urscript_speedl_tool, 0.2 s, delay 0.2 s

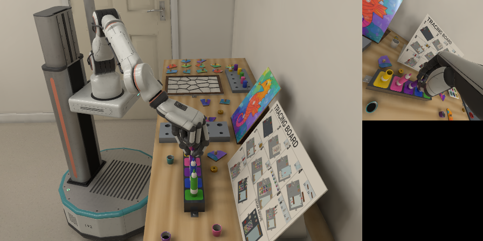R 23 635 859, 9 99 -14, 96 -13 -24, 6, tips 20 51 175, 34 79 178, 9 78 179, -14 60 82, -31 59 74. Base. Camera 766, -1 52 86, 100 2 0

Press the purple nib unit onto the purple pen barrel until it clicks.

speedl(in_tool([0.000, 0.000, 0.000, 0.00, 0.00, 0.00]), a=5)
rq_move(220)
set_thumb([-0.001, -0.032, -0.001])
set_index([0.000, 0.034, -0.001])
set_middle([0.000, 0.035, -0.005])
set_ring([0.000, 0.000, 0.006])
set_little([0.000, 0.000, 0.000])
set_base([0.000, 0.000, 0.00])
